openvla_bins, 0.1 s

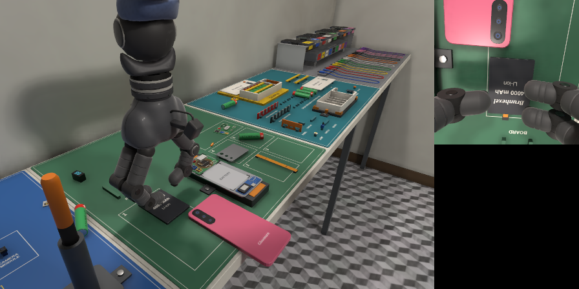R -94 81 497, 0 87 49, -61 39 -69, 32, tips 0 -28 159, 15 27 160, -15 27 160. Base. Camera 349, 1 -87 -49

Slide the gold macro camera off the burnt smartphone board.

132 125 132 128 125 126 30 128 131 128 128 125 128 128 125 128 128 128 128
